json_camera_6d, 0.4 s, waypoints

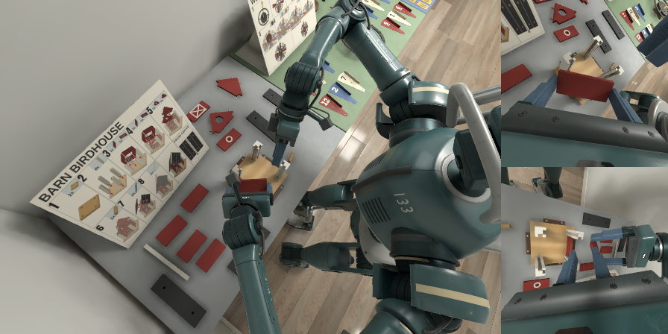R 70 -26 641, -20 78 59, -14 58 -81, 28. L -1 60 672, 8 -33 94, 99 -7 -10, 96. Base. Camera 819, 10 -37 -92
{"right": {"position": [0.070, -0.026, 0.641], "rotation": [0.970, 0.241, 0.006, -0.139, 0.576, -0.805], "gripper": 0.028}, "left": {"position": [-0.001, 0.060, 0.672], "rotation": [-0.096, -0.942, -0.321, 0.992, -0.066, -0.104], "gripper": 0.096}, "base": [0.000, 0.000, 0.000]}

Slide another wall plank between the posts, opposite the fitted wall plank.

{"right": {"position": [0.070, -0.026, 0.641], "rotation": [0.970, 0.242, 0.005, -0.139, 0.577, -0.805], "gripper": 0.028}, "left": {"position": [0.036, 0.045, 0.672], "rotation": [0.092, -0.853, -0.514, 0.989, 0.138, -0.052], "gripper": 0.086}, "base": [0.000, 0.000, 0.000]}
